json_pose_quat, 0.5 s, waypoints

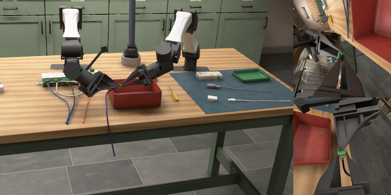R 542 -107 121, 12 83 -55, 87 17 45, 20. L 536 -79 122, 29 -89 -34, 33 43 -84, 6. Camera 1971 -198 762, -89 13 -43, 12 99 6
{"right": {"position": [0.542, -0.107, 0.121], "rotation": [0.198, -0.476, -0.740, -0.432], "gripper": 0.020}, "left": {"position": [0.536, -0.079, 0.122], "rotation": [0.215, 0.060, 0.817, -0.532], "gripper": 0.006}}

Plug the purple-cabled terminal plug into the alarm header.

{"right": {"position": [0.542, -0.109, 0.122], "rotation": [0.196, -0.474, -0.740, -0.434], "gripper": 0.030}, "left": {"rotation": [0.214, 0.059, 0.817, -0.531], "gripper": 0.003}}
